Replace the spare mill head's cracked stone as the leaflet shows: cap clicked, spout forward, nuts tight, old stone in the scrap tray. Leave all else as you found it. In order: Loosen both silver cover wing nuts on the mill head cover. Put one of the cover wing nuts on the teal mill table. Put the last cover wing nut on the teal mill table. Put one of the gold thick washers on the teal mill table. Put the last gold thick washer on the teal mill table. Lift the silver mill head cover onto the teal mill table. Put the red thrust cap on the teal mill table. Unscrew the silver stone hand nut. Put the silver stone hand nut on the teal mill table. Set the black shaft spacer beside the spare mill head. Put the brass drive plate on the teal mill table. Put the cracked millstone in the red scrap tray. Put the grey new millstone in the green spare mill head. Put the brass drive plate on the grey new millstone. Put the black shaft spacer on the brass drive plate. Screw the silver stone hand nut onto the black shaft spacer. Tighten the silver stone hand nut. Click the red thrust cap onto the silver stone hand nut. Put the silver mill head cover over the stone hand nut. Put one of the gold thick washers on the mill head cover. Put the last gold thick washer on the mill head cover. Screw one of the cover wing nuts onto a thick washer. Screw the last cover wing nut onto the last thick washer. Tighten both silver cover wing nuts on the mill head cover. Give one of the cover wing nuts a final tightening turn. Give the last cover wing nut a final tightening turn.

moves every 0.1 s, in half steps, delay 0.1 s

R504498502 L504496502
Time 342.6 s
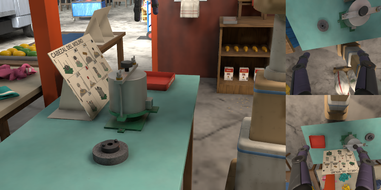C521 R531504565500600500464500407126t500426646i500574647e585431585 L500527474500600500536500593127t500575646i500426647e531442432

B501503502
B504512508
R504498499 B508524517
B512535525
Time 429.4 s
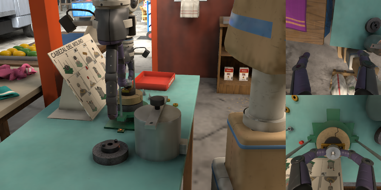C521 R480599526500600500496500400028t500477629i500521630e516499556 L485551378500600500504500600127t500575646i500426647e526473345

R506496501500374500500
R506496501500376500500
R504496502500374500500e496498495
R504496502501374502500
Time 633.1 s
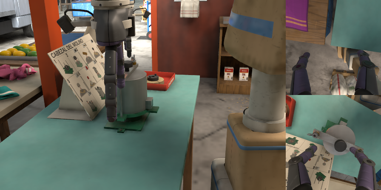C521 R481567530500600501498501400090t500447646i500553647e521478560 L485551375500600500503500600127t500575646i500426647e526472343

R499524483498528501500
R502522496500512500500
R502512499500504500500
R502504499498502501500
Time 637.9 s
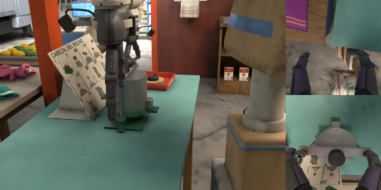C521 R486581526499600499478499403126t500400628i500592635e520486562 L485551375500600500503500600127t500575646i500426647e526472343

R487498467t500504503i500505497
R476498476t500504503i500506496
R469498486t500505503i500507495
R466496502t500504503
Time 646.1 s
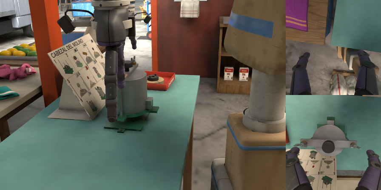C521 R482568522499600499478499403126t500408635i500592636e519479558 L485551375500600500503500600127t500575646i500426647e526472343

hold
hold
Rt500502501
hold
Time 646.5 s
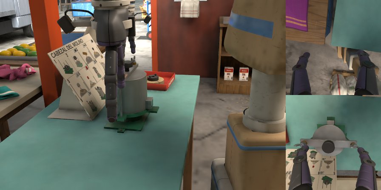C521 R482568522499600499478499403126t500424646i500575646e519479558 L485551375500600500503500600127t500575646i500426647e526472343

R503498500500496500500t500507500i500492500
R500496497500476500500t500512500i500488500
R499496493500452500500t500511500i500488500e495488481
R498494488500424500500t500509500i500489500
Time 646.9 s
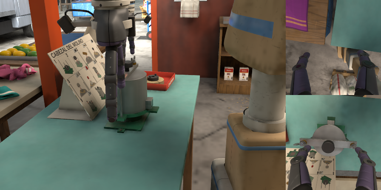C521 R482568521500600499489499401113t500435646i500564647e519478557 L485551375500600500503500600127t500575646i500426647e526472343

R496494485500408500500t500507500i500488500
R496494482500396500500t500505500i500488500
R496494482500394500500t500505500i500489500
R496494482500394500500t500506499i500488495e495480468
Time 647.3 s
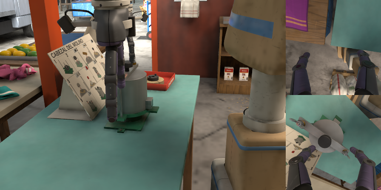C521 R481568518501600499552499415090t500444646i500550647e518475552 L485551375500600500503500600127t500575646i500426647e526472343

R495494484498394501500t500508500i500488491
R495492484500394503500t500508500i500487485e496490475
R498494484501394502500t500509497i500489488e494498477
R498494484500394500500t500508494i500490493e493502478
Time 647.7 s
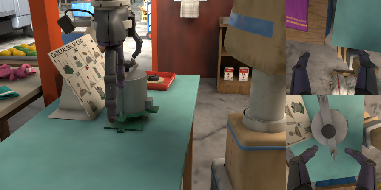C521 R480567514500600500597500475064t500453646i500533635e517472546 L485551375500600500503500600127t500575646i500426647e526472343

R496494485500394500500t500508491i500491498e493500475
R495494484498396501500t500511488i500495500e494502479
R496494482498392501500t500511490i500496500e494502479
R498494484498394501500t500509494e495498478
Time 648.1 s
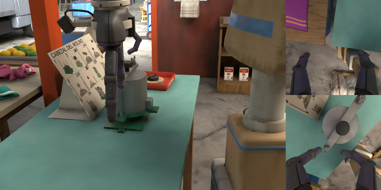C521 R478566510501600500588499548041t500467634i500524631e516472543 L485551375500600500503500600127t500575646i500426647e526472343

R496494485500394500500t500506498e495500478
R496494485500394500500t500505499e495502478
R496494485498396501500t500495502i500496498e495502481
R496494485498394501500t500502500i500500499e497500480
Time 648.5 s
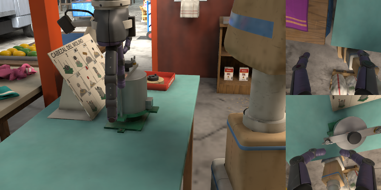C521 R477565507501600501538499592032t500474630i500523631e516472540 L485551375500600500503500600127t500575646i500426647e526472343

R496498485498398501500i500501500e495504478
R497518487498408501500e489520483
R498536488500426500500e485532484
R501544494500454500500e486536488
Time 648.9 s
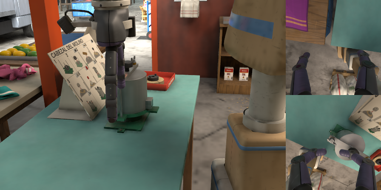C521 R476568503500600500461500592030t500476630i500523630e514474536 L485551375500600500503500600127t500575646i500426647e526472343

R502540499498480501500
R501526502498494501500
R504514502
R504504502
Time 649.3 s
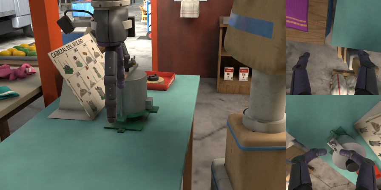C521 R475575503500600500448500585030t500476630i500523630e513479535 L485551375500600500503500600127t500575646i500426647e526472343

R504500502501500502500
hold
hold
R502502503500482500500i500499500
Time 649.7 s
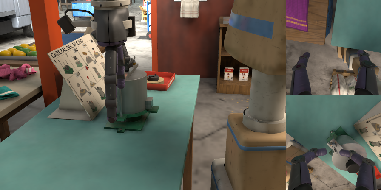C521 R475576503500600500447500585030t500476630i500523630e513479535 L485551375500600500503500600127t500575646i500426647e526472343

R502508503500464500500t500503499i500496499
R502514503500460500500t500500499i500500501
R502520503498468501500t500503499i500495499
R502524503498482501500t500500501i500501501
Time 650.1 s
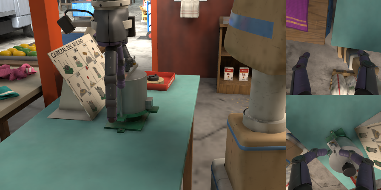C521 R475578503500600501430500571027t500477629i500521630e512479534 L485551375500600500503500600127t500575646i500426647e526472343

R504526502t500500501i500501500
R503516500
R501504502500500500500
hold
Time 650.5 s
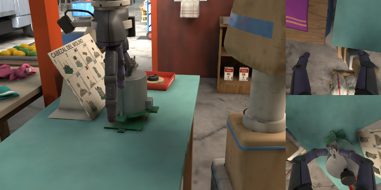C521 R475583503500600500427500568027t500478630i500521630e511482533 L485551375500600500503500600127t500575646i500426647e526472343

hold
R504498502500504500500t500505500i500495500
R504498502500510500500
R504498502500518500500t500505500i500495500
